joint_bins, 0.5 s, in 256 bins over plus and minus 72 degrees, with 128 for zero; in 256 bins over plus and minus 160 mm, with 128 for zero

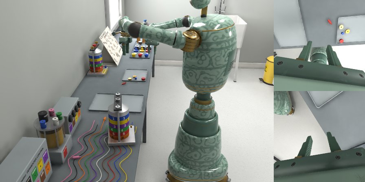R joints 88 38 -97 71 116 -92 -35, 569 -274 144, 1 1 -100, 99 11 1, 42. L joints 110 30 -105 82 136 -103 89, 539 176 284, -1 2 -100, 13 -99 -3, 42. Torso joints 370. Base. Camera -503 1738 920, 47 -76 -45, -86 -52 -1

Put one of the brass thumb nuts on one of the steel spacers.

128 128 128 128 128 128 129 98 128 129 128 128 128 128 128 98 128 142 87 107
